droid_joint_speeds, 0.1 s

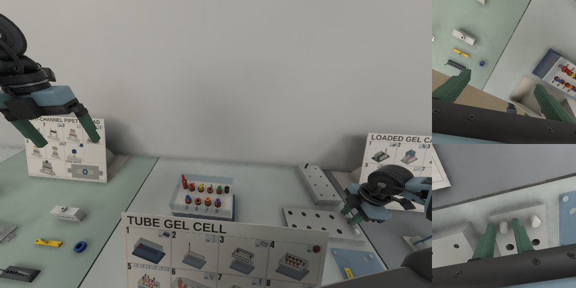R joints 106 93 -111 107 -97 68 -59, 333 -538 876, 0 0 -100, -96 28 0, 30. L joints 129 47 -87 87 -76 109 -137, 504 298 1201, 0 0 -100, 0 -100 0, 110. Torso joints 472. Base. Camera 155 -15 1405, 79 -13 -60, -17 -99 0

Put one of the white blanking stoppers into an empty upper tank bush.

[0.00, 0.00, 0.00, 0.00, 0.00, 0.00, 0.00, 1.00, 0.00, 0.00, 0.00, 0.00, 0.00, 0.00, 0.00, 0.00, 0.000, 0.000, 0.000, 0.00]
